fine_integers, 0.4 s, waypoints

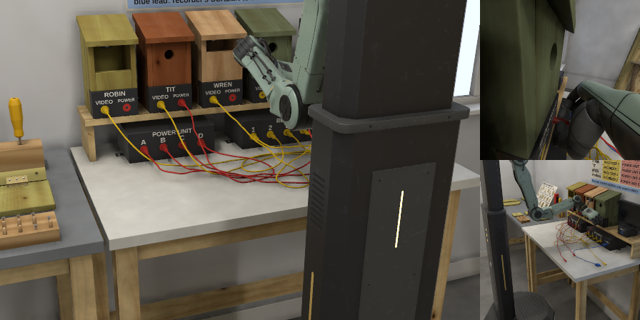R 637 -174 143, 49 -19 -85, -9 -98 17, 0, tips 19 42 128, 25 65 132, 8 54 76, -13 52 67. Base. Camera -967 624 630, 86 -35 -36, -38 -93 1
63719,-17449,14264,28523,-624,7563,0,1863,4208,12803,2499,6543,13165,835,5428,7610,-1332,5155,6702,0,0,0

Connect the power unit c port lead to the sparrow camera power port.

63639,-17548,14326,28524,-645,7611,0,1832,4154,12811,2510,6642,13170,837,5426,7620,-1334,5158,6693,4,-1,-1
